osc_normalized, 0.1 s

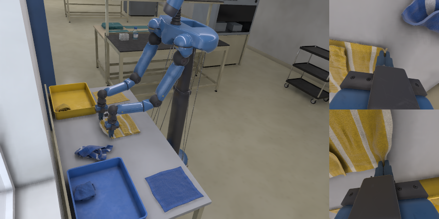R 578 -86 855, 9 1 -100, 99 6 9, 6. L 561 153 854, 8 0 -100, 100 6 8, 5. Base. Camera 951 1563 2045, -43 -73 -54, -89 44 11

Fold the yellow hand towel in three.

[-0.042, -0.001, 0.055, 0.004, -0.062, 0.001, 0.84, -0.040, -0.004, 0.058, 0.003, -0.062, 0.000, 0.91, 0.000, 0.000, 0.000]
